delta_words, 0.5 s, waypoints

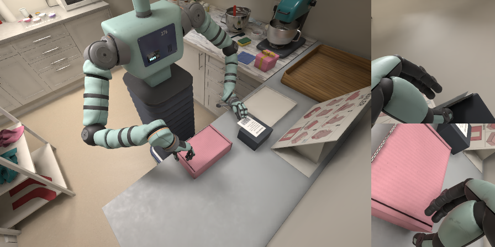R -58 645 315, -13 97 -21, 95 18 27, 27, tips 13 20 104, 18 58 105, 3 59 105. L 237 697 553, 14 29 -95, -22 94 26, 24, tips 13 -21 104, 18 -58 106, 4 -58 105. Base. Camera 1676, -6 79 60, 100 7 0

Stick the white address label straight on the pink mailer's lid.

R left 1 away 1 close 1t500500500i500500500m500500500 L right 5 down 1 near 9 tipaway 0 close 1t500499500i500502500m499501500 B500500500
